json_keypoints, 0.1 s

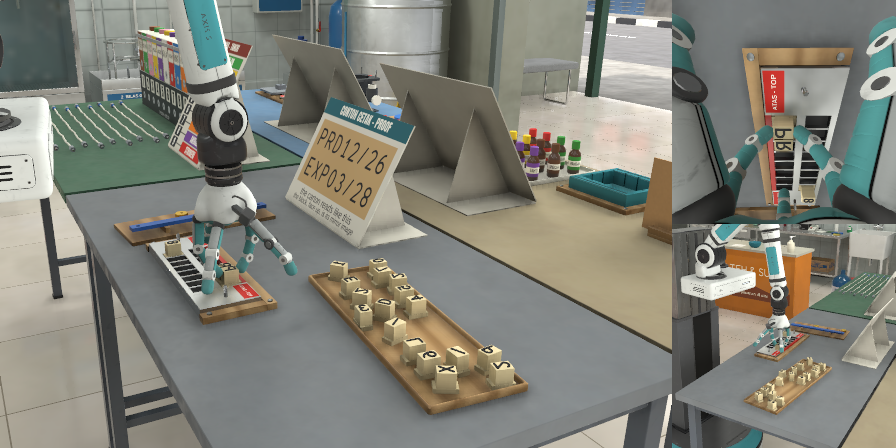R 420 65 49, 1 -1 -100, -69 73 -2, 155, tips 0 -119 127, 112 -36 129, 12 16 148, -69 95 130, -20 -7 149. Base. Camera 197 -1053 530, 33 88 -34, 94 -34 0
{"arm": {"points": [418.0, 67.0, 169.1, 479.4, 1.9, 50.8, 359.6, 128.8, 47.5], "thumb": [0.0, -118.8, 126.9], "index": [111.8, -36.2, 129.2], "middle": [11.7, 16.0, 148.3], "ring": [-68.7, 94.8, 129.5], "little": [-20.4, -6.8, 148.8]}, "base": [0.0, 0.0, 0.000]}

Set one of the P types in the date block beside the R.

{"arm": {"points": [417.9, 67.8, 166.9, 478.7, 3.2, 48.5, 360.2, 128.9, 45.2], "thumb": [0.0, -118.7, 126.5], "index": [111.5, -36.4, 129.5], "middle": [10.4, 14.8, 146.7], "ring": [-68.2, 94.3, 130.3], "little": [-18.1, -5.4, 147.9]}}
